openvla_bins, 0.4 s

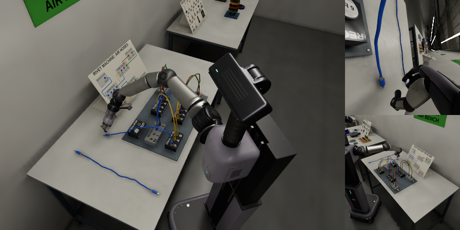R -364 69 1305, -48 53 70, -12 75 -65, 15, tips 14 20 90, 14 59 91, 6 36 62, -8 34 55. Base. Camera 1118, 4 -65 -76

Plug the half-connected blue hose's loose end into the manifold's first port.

127 131 130 128 127 127 49 128 128 128 128 128 128 128 128 128 128 128 128 128 128 128
